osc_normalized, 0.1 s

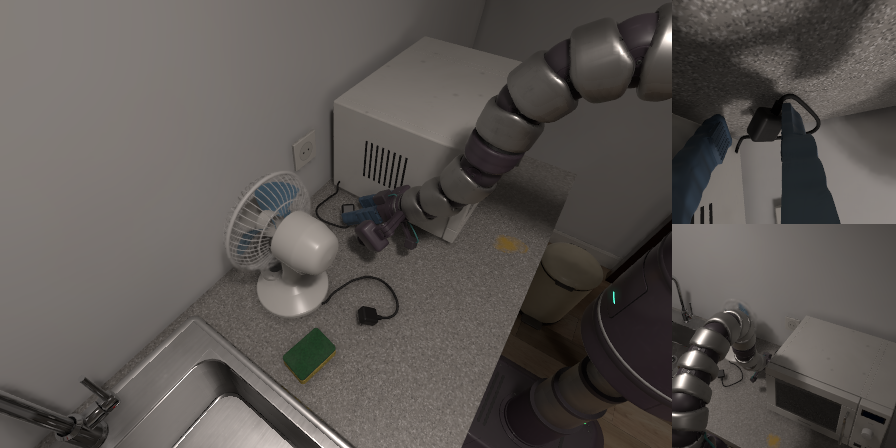R 742 123 33, 75 1 -67, 2 100 4, 62. Camera 398 653 737, 39 -53 -76, -81 -59 0

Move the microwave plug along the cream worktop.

[0.002, 0.008, 0.003, 0.000, 0.000, 0.000, -0.18]
